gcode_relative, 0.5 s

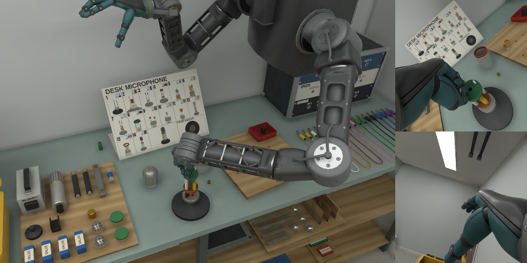R 582 -62 629, 76 30 -57, 61 -7 79, 96, tips 15 -12 123, 21 106 124, 4 106 125, -13 107 122. L 415 124 185, 0 0 -100, 15 99 0, 2, tips 15 -38 124, 24 -56 125, 5 -52 124, -10 -43 56. Base. Camera 734 885 1009, -33 -71 -62, -91 41 2

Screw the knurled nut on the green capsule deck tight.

T2 G91 G1 X0.0 Y-1.1 Z0.1 A0.0 B0.2 C-54.9 S0.0
T2 M100 (index) -0.1 1.2 -0.3
T2 M100 (middle) 1.0 0.2 0.5
T2 M100 (ring) 0.0 -1.4 -0.3
